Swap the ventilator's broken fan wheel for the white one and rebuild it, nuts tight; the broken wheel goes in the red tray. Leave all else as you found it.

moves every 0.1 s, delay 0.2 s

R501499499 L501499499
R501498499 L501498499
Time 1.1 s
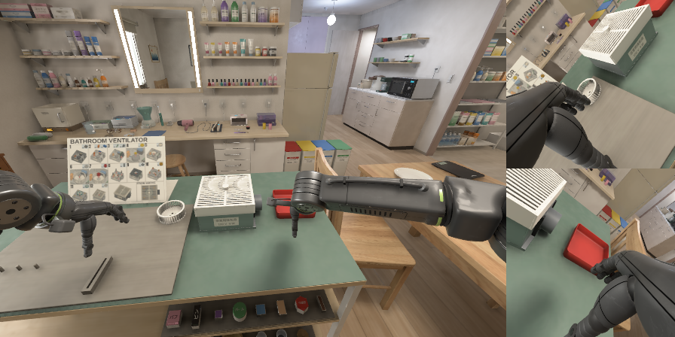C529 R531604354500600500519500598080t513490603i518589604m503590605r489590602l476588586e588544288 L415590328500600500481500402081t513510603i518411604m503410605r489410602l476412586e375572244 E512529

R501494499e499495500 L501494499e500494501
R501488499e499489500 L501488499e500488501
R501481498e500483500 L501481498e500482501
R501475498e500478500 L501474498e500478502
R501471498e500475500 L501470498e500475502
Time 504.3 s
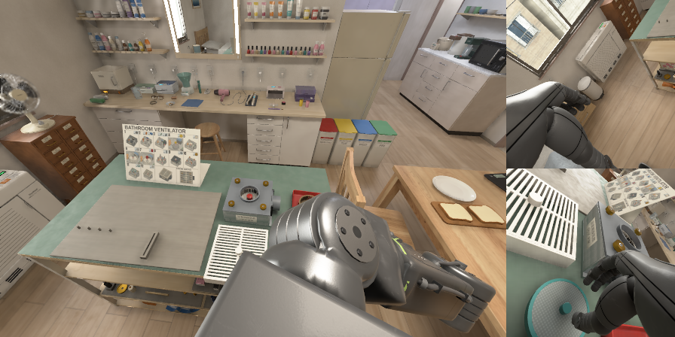C542 R536671351500600500416499554036t512515604i520563605m505564605r491534555l482533550e585598278 L380586174500600500589500455081t513510603i518411604m503410605r489410602l476412586e449567112 E438542

R500521501e486519497
R501526501e485520498
R500526501
R500524501
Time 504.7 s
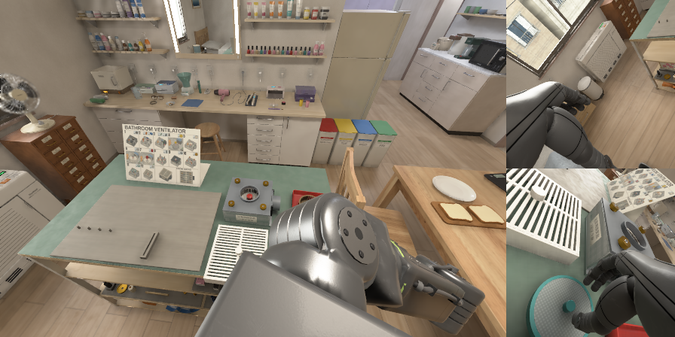C542 R536676351500600500416500554036t512515604i520563605m505564605r491534555l482533550e582603278 L380586174500600500589500455081t513510603i518411604m503410605r489410602l476412586e449567112 E438542

R500519500
R500516500
R500510500
hold
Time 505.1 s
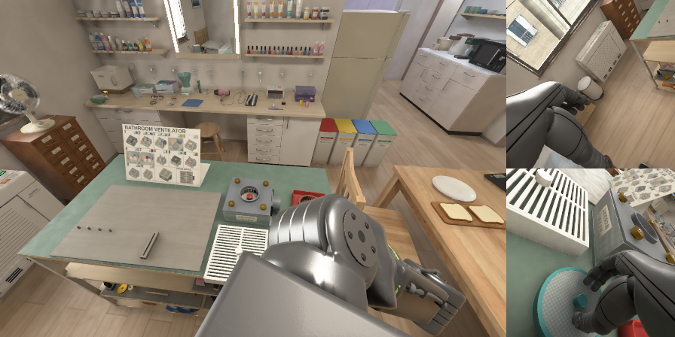C542 R536683351500600500416500554036t512515604i520563605m505564605r491534555l482533550e579607278 L380586174500600500589500455081t513510603i518411604m503410605r489410602l476412586e449567111 E438542

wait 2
Rt501502500i500498500m500498500
Rt501504500i500496500m500496500
hold
Rt500504500i500496500m500496500
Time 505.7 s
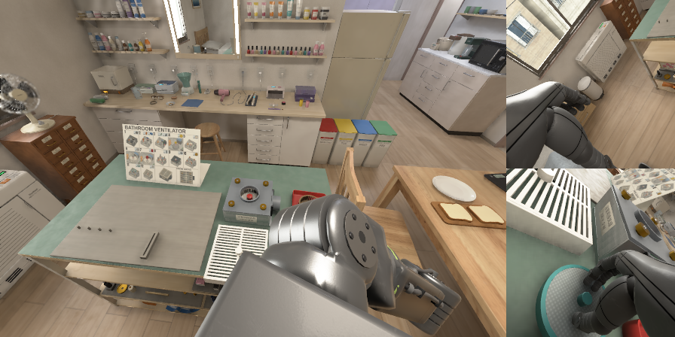C542 R536684351500600500416500554036t512515604i520563605m505563605r491534555l482533550e579608278 L380586174500600500589500455081t513510603i518411604m503410605r489410602l476412586e449567112 E438542

Ri500496500m500496500
Rt500503500i500496500m500496500
Rt500503500i500496500m500496500
Rt500503500i500496500m500496500
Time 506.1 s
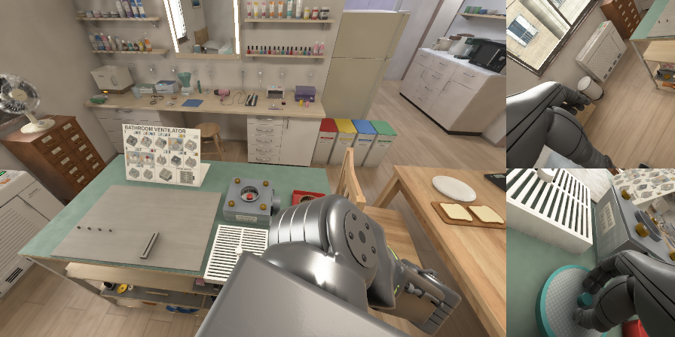C542 R536684351500600500416500554026t513519604i520559605m505558605r491534555l482533550e579608278 L380586174500600500589500455081t513510603i518411604m503410605r489410602l476412586e449567112 E438542

Rt500503500i500496500m500496500
Rt500503500i500495500m500496500
Rt500503500i500495500m500496500
Rt500503500i500495500m500496500
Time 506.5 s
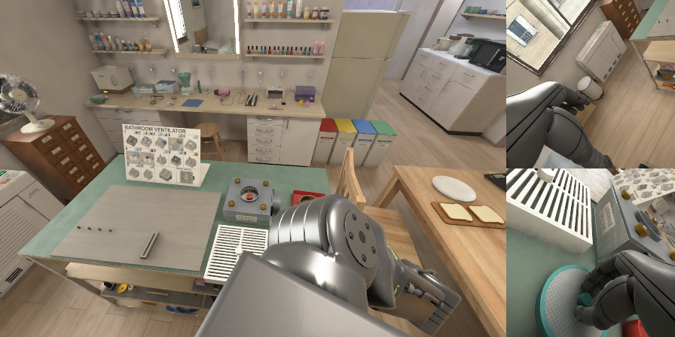C542 R536684351500600500416500554018t513523604i520554605m505553605r491534555l482533550e579608278 L380586174500600500589500455081t513510603i518411604m503410605r489410602l476412586e449567112 E438542

Rt500499500i500495500m500496500
Ri500495500m500496500
Ri499494500m500498500
Ri499494500m500501500
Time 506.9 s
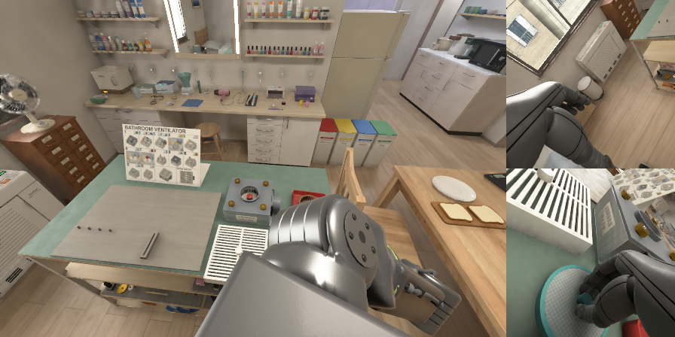C542 R536684351500600500416500554012t513523604i520548606m505548605r491534555l482533550e579608278 L380586174500600500589500455081t513510603i518411604m503410605r489410602l476412586e449567112 E438542

Rt501509498i499497498m500497498
Rt502518495i498494496m500493496r500500498l500500498
Rt502525492i498492495m500490495
R500494501t502522492i498491496r500500497
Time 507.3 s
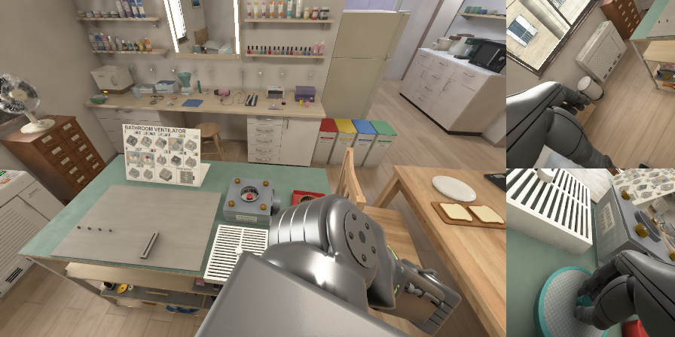C542 R536684351500600500416500554010t513523604i520545606m505546604r491534555l482533550e579607278 L380586174500600500589500455081t513510603i518411604m503410605r489410602l476412586e449567112 E438542

R500486501i498490496l501500498
R499474502m498490495r500500498
R497464503500501500500t502520493r500500498l501501498
R493453507500503500500e505494493
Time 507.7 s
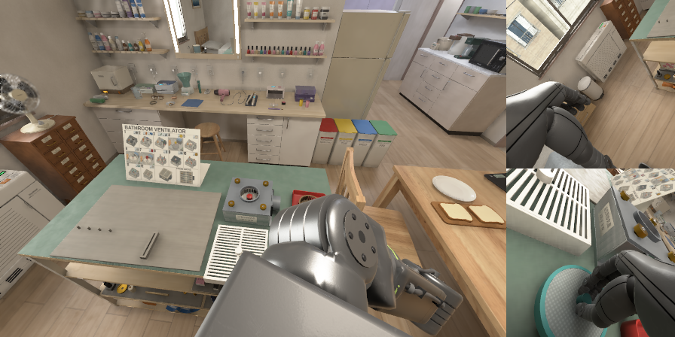C542 R536682351501600500416500554008t513526604i521546605m506547605r491534552l482533547e580606278 L380586174500600500589500455081t513510603i518411604m503410605r489410602l476412586e449567111 E438542

R489445511500505500500m501489494r500500498l500500498e497503492
R482443518500506500500e491511500
R476446525500507500500t501519493r500501498l500500498e490512514
R466461535500508500500
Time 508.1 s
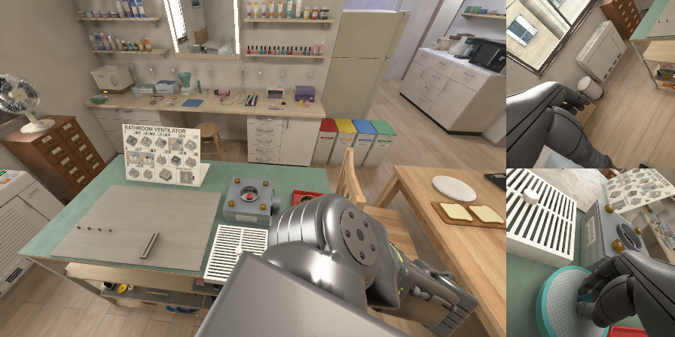C542 R534669353501600501417500556007t513527604i521545605m504547605r492534551l482534545e581604276 L380586174500600500589500455081t513510603i518411604m503410605r489410602l476412586e449567112 E438542

R459477543500508500500
R453490548500507500500r500501498l500501499e478514556
R451496550500507500500e474512558
R450498550500507500500
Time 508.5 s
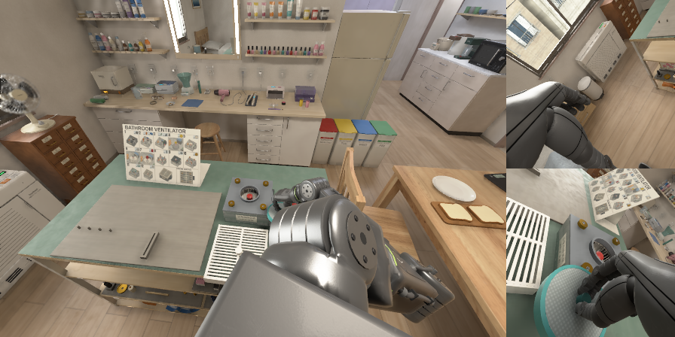C542 R523654365501600500423500563008t513526604i521545605m508548605r492535549l482534543e575610289 L380586174500600500589500455081t513510603i518411604m503410605r489410602l476412586e449567112 E438542

R451498549501507501500
R455497545501507500500
R460498539501506500500t502520493i497491496m497487493r500501500
R469498531
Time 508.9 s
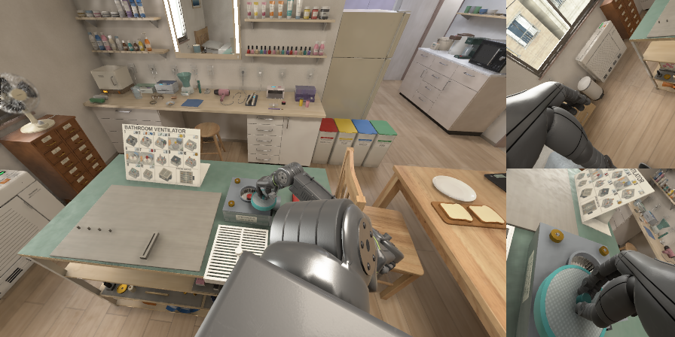C542 R506654380501600499428501569008t513526604i521545605m508548605r492535547l482535543e564613307 L380586174500600500589500455081t513510603i518411604m503410605r489410602l476412586e449567111 E438542

R478499522501503501500
R488499513
hold
hold
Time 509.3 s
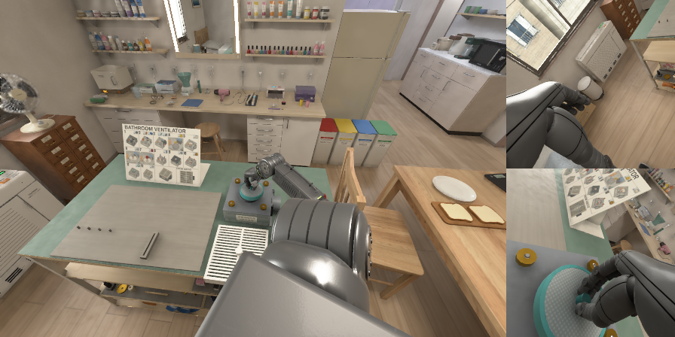C542 R497653389501600500431501572008t513525604i521545605m508547605r492536547l482535543e558614314 L380586174500600500589500455081t513510603i518411604m503410605r489410602l476412586e450567111 E438542

hold
hold
Rt503521492i497492497m496486492
hold
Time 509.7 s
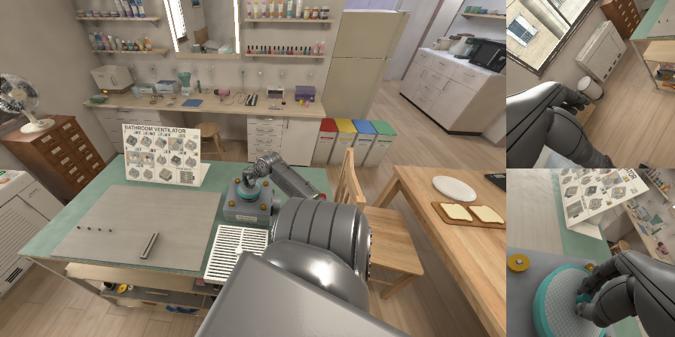C542 R495653391500600500432500573008t513525604i521545605m508547605r492536547l482535543e556614315 L380586174500600500589500455081t513510603i518411604m503410605r489410602l476412586e449567111 E438542

R501500499
Rt502520493m500489494
hold
hold
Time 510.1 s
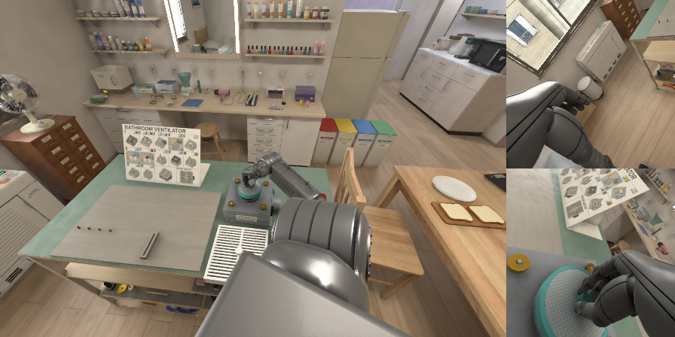C542 R495653391500600500432500573006t515526604i521545605m504546604r492536547l482535543e556614315 L380586174500600500589500455081t513510603i518411604m503410605r489410602l476412586e449567111 E438542

R501503499502500501500t499519493i496490496
R501506499503500502500
R501510499504500502500
R500512499
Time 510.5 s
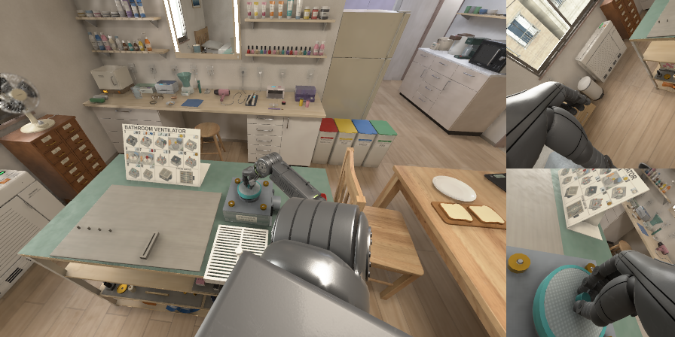C542 R495654391500600501432499573007t516526604i521546606m506546605r492536547l482535543e556614314 L380586174500600500589500455081t513510603i518411604m503410605r489410602l476412586e449567111 E438542

R500512500
R500510500t497519493m498488493
R501508500
R501506500
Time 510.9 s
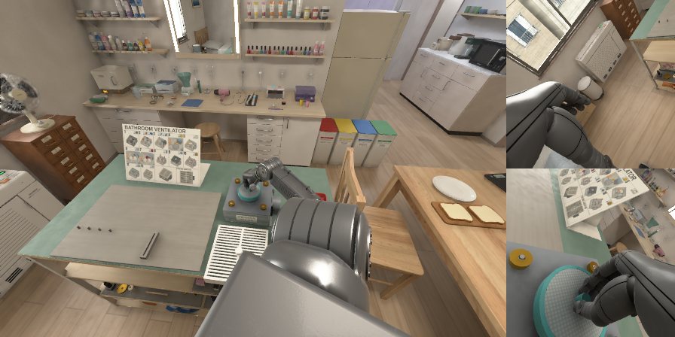C542 R495658391498600504432496573007t516526604i520546606m506546605r492536547l482535543e556616313 L380586174500600500589500455081t513510603i518411604m503410605r489410602l476412586e449567111 E438542

R501504499m501490494
hold
hold
hold
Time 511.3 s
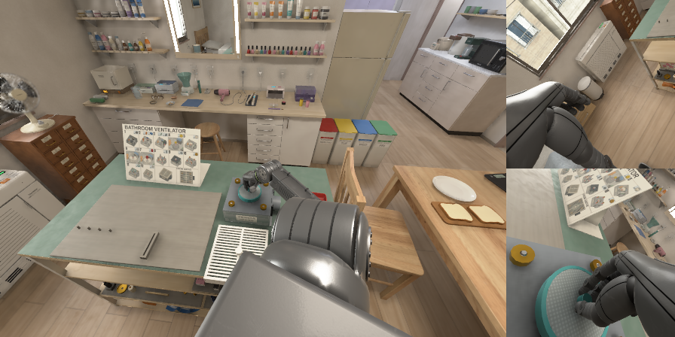C542 R495660391498600504432496573006t514526604i519546606m503545604r492536547l482535543e555616312 L380586174500600500589500455081t513510603i518411604m503410605r489410602l476412586e449567111 E438542

Rt497519493
R501500500
R501502500
R501504500
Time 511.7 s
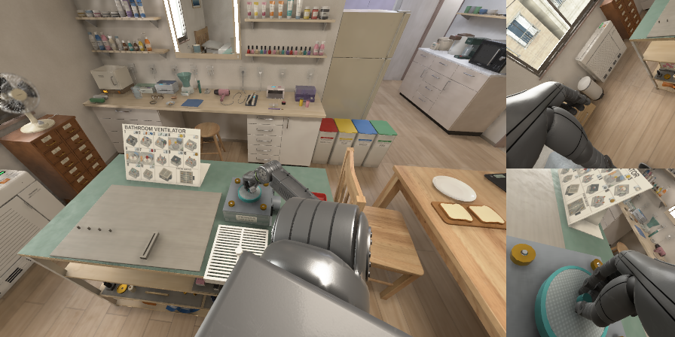C542 R495660391498600504432496573007t514526604i519546606m504546605r492536547l482535543e555616312 L380586174500600500589500455081t513510603i518411604m503410605r489410602l476412586e449567111 E438542

R501505500
R501505500
hold
hold
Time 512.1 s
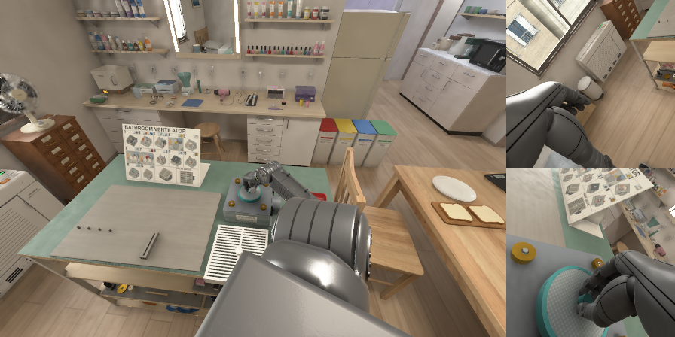C542 R495661391498600504432496573007t511526604i519545605m504547605r492536547l482535543e555616312 L380586174500600500589500455081t513510603i518411604m503410605r489410602l476412586e449567111 E438542

hold
Rt500514495i499494497m500490495
Rt500505499i500498499m500497499
Rt500499500i500501500m500501500
Rt500499500i499501500
Rt500498500i499502500m500502500
Rt500497500i499502500m500502500
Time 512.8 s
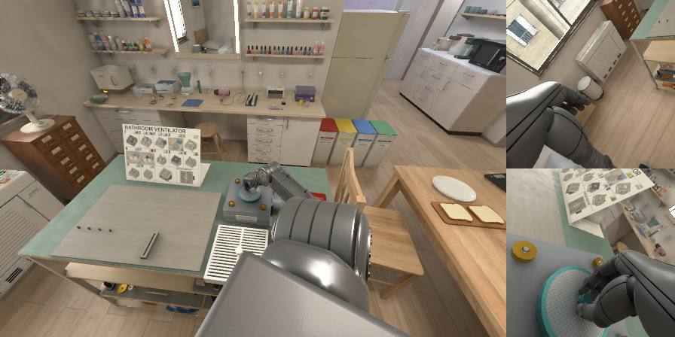C542 R495662391498600504432496573010t512525604i520547606m505549605r492536547l482535543e555616312 L380586174500600500589500455081t513510603i518411604m503410605r489410602l476412586e449567111 E438542

R501500500500500501500t500494500i500507500m500507500r500499501l500500501
Rt500487500i500516499m500513500r500499504l501498502
Rt500484500m500512500r500499503l500499504
Rt501486500r500499505l500499503
